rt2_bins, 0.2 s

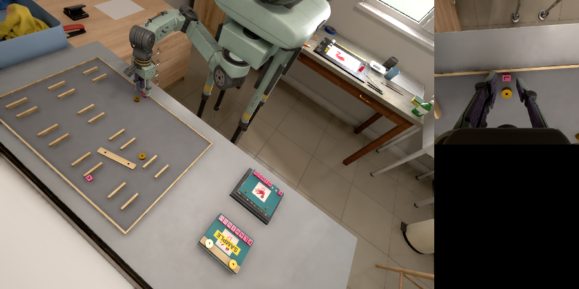R 474 -268 832, 0 0 -100, 8 100 0, 38. Base. Camera 990 278 1554, -58 -14 -80, -56 79 26

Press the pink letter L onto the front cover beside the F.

0 128 128 118 128 128 128 193 128 128 128
